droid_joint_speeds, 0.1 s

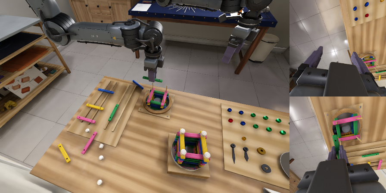R joints 3 -3 -36 90 -1 -94 11, 376 4 127, -1 0 -100, 45 -89 0, 13. L joints 29 1 1 71 3 -100 -5, 594 270 220, 0 0 -100, 0 -100 0, 94. Torso joints 633. Base. Camera 705 -351 556, -48 44 -76, 70 71 -3

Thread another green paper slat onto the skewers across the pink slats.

[0.26, -0.16, 0.11, -0.40, -0.02, 0.09, -0.08, 0.89, -0.01, 0.00, 0.00, 0.01, 0.00, 0.00, 0.00, 0.00, 0.000, 0.000, 0.000, 0.00]
